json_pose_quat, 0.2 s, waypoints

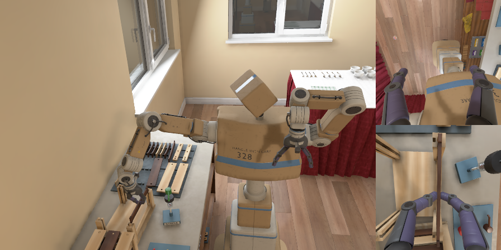R 264 -577 164, -25 6 -97, 11 99 3, 0, tips 0 -8 145, 0 9 146. L 251 132 439, 0 0 -100, 0 -100 0, 126, tips 0 75 146, 0 -74 147. Base. Camera 1357 -79 1271, -85 -17 -50, -16 98 -6
{"right": {"position": [0.264, -0.577, 0.164], "rotation": [0.126, -0.052, -0.990, -0.022], "gripper": 0.000, "thumb": [0.000, -0.008, 0.145], "index": [0.000, 0.009, 0.146]}, "left": {"position": [0.251, 0.132, 0.439], "rotation": [0.000, -1.000, 0.000, 0.001], "gripper": 0.126, "thumb": [0.000, 0.075, 0.146], "index": [0.000, -0.074, 0.147]}, "base": [0.000, 0.000, 0.000]}

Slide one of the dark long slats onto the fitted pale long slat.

{"right": {"position": [0.264, -0.576, 0.158], "thumb": [0.000, 0.018, 0.129], "index": [0.000, -0.030, 0.118]}}
